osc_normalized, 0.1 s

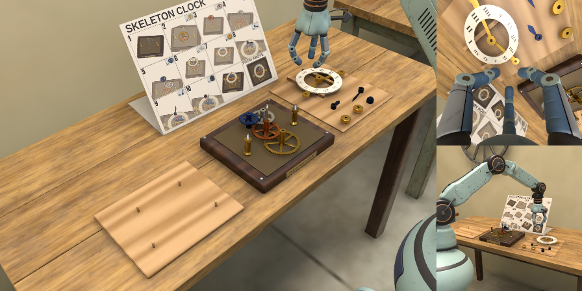R 448 -407 123, 0 1 -100, -18 98 1, 36, tips 0 -27 147, 22 13 147, -23 13 147. Base. Camera 60 620 758, 42 -62 -66, -84 -54 -3

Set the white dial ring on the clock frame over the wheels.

[-0.024, -0.108, -0.056, 0.001, -0.001, 0.028, 0.49, 0.000, 0.000, 0.000, 0.000, 0.000, 0.000, 0.000, 0.000, 0.000, 0.000, 0.000, 0.000]
